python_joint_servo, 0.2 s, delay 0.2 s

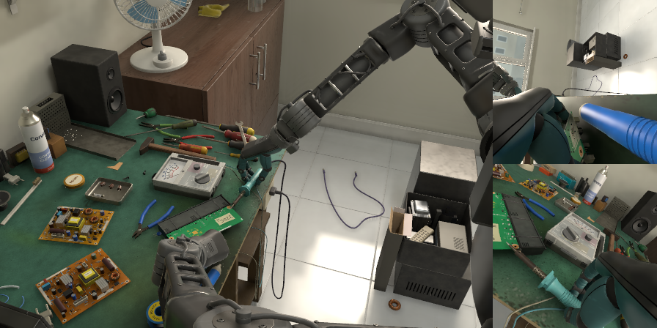R joints -59 124 25 107 49 -24 77, 550 -334 764, -1 6 -100, 100 5 0, 10, tips 17 37 122, 20 63 125, 4 61 124, -13 60 121. L joints 93 21 -124 79 -11 27 39, 579 -41 765, 51 -39 -77, 60 80 -1, 35, tips 15 -12 124, 15 -80 125, 6 -44 73, -10 -40 65. Torso joints 235. Base. Camera 279 563 1538, 25 -75 -61, -95 -32 2
right.servo_j([-1.030, 2.158, 0.444, 1.873, 0.858, -0.425, 1.342])
right.gripper.move(0.010)
right.move_thumb(0.017, 0.037, 0.122)
right.move_index(0.020, 0.063, 0.125)
right.move_middle(0.004, 0.061, 0.124)
right.move_ring(-0.013, 0.060, 0.121)
left.servo_j([1.616, 0.365, -2.166, 1.384, -0.196, 0.463, 0.675])
left.gripper.move(0.035)
left.move_thumb(0.015, -0.012, 0.124)
left.move_index(0.015, -0.080, 0.125)
left.move_middle(0.006, -0.044, 0.073)
left.move_ring(-0.010, -0.040, 0.065)
torso.move(0.235)
base.move(0.000, 0.000, 0.000)

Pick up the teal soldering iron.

right.servo_j([-0.971, 2.164, 0.408, 1.890, 0.917, -0.426, 1.304])
right.gripper.move(0.000)
right.move_thumb(0.016, 0.061, 0.111)
right.move_index(0.020, 0.046, 0.118)
right.move_middle(0.004, 0.054, 0.121)
right.move_ring(-0.013, 0.057, 0.120)
left.servo_j([1.617, 0.364, -2.167, 1.385, -0.196, 0.461, 0.676])
left.gripper.move(0.032)
left.move_thumb(0.014, -0.015, 0.124)
left.move_index(0.015, -0.079, 0.125)
